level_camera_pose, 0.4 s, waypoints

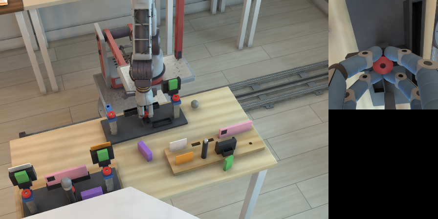R -82 1227 1095, 0 100 0, -23 -1 97, 2, tips 20 -8 145, 18 9 146, -18 7 146, -18 -8 146. Base. Camera 1311, 0 74 67, 100 0 0
R479807524500600500477499597002t500500500i500500500m500500500r500500500 B500500500

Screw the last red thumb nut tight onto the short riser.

R480806523500600501459499591021t499490501i500509501m500511501r500490501
